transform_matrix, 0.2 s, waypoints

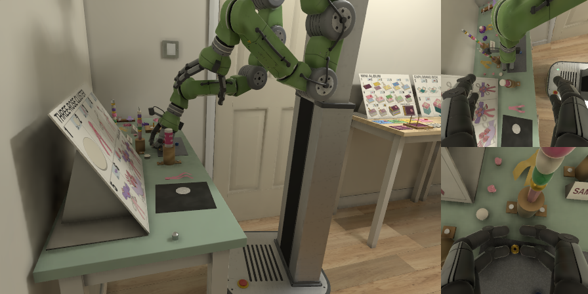R 496 5 10, 44 17 -88, 35 -94 0, 14, tips 18 -15 131, 18 15 131, -18 17 130, -18 -16 130. L 335 124 253, 38 -44 -81, -93 -16 -34, 126, tips 18 74 147, 18 -74 147, -18 -74 147, -18 74 147. Base. Camera 336 1015 378, -8 -94 -33, -100 7 4
right matrix: 0.825 0.353 0.442 0.496 0.310 -0.936 0.169 0.005 0.473 -0.002 -0.881 0.010; gripper: 0.014; thumb: 0.018 -0.015 0.131; index: 0.018 0.015 0.131; middle: -0.018 0.017 0.130; ring: -0.018 -0.016 0.130
left matrix: -0.018 -0.926 0.376 0.335 -0.883 -0.162 -0.441 0.124 0.469 -0.340 -0.815 0.253; gripper: 0.126; thumb: 0.018 0.074 0.147; index: 0.018 -0.074 0.147; middle: -0.018 -0.074 0.147; ring: -0.018 0.074 0.147
base: 0.000 0.000 0.000

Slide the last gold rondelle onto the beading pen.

right matrix: 0.825 0.352 0.441 0.496 0.309 -0.936 0.169 0.005 0.473 -0.003 -0.881 0.008; gripper: 0.002; thumb: 0.018 -0.010 0.131; index: 0.018 0.007 0.131; middle: -0.018 0.009 0.130; ring: -0.018 -0.009 0.130
left matrix: -0.019 -0.926 0.376 0.336 -0.883 -0.161 -0.441 0.124 0.469 -0.340 -0.815 0.252
